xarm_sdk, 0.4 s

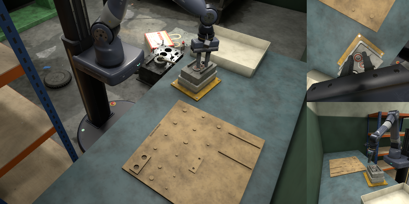R 508 144 177, 11 -11 -99, -71 -70 0, 26. Base. Camera 800 -662 811, -39 56 -73, 82 58 0
arm.set_servo_cartesian([508.2, 143.8, 176.9, 179.9, -9.2, -45.3])
arm.set_gripper_position(202)
base.move(0.0, 0.0, 0.0)

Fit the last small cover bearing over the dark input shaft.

arm.set_servo_cartesian([484.4, 227.5, 166.5, 179.9, -8.7, -44.9])
arm.set_gripper_position(0)
base.move(0.0, -0.1, 0.0)
